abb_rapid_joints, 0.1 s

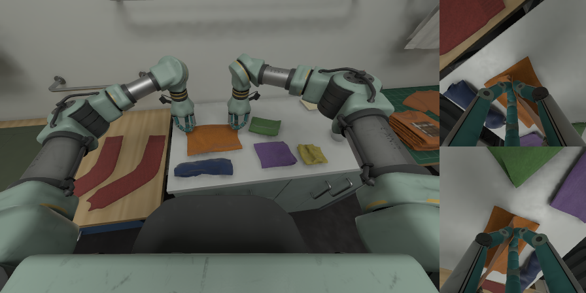R joints 92 17 -96 75 -119 104 22, 573 -76 497, -1 0 -100, -100 -6 1, 0, tips 0 -8 148, 5 4 147, -5 4 148. L joints 80 26 -75 83 125 -124 -77, 558 139 499, -3 -1 -100, 100 7 -3, 0, tips 0 7 148, 4 -6 148, -6 -5 148. Torso joints 324. Base. Head 0 52. Camera 103 0 951, 62 0 -79, 0 -100 0
T_ROB_R: MoveAbsJ [91.9,17.0,-95.6,75.3,-119.4,103.8,22.0], vmax, fine, tool0;
T_ROB_R: g_MoveTo 0.0;
T_ROB_R: Set_thumb [0.0,-8.4,148.4];
T_ROB_R: Set_index [5.0,3.9,147.3];
T_ROB_R: Set_middle [-5.1,4.1,148.4];
T_ROB_L: MoveAbsJ [80.3,26.1,-75.1,83.4,124.5,-123.8,-77.2], vmax, fine, tool0;
T_ROB_L: g_MoveTo 0.0;
T_ROB_L: Set_thumb [0.0,6.9,148.4];
T_ROB_L: Set_index [4.4,-5.8,148.0];
T_ROB_L: Set_middle [-6.4,-5.4,147.9];
Set_torso [324.2];
Set_base [0.0,0.0,0.0];
Set_head [-0.1,51.7];

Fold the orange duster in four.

T_ROB_R: MoveAbsJ [90.1,13.2,-96.9,65.0,-117.0,104.5,14.9], vmax, fine, tool0;
T_ROB_R: g_MoveTo 19.4;
T_ROB_R: Set_thumb [0.0,12.5,135.5];
T_ROB_R: Set_index [-17.2,-9.2,130.1];
T_ROB_R: Set_middle [18.9,-11.3,129.6];
T_ROB_L: MoveAbsJ [78.4,23.5,-74.0,75.1,124.1,-124.1,-82.8], vmax, fine, tool0;
T_ROB_L: g_MoveTo 20.7;
T_ROB_L: Set_thumb [0.0,-14.5,135.5];
T_ROB_L: Set_index [-18.3,10.6,129.8];
T_ROB_L: Set_middle [16.7,9.8,130.1];
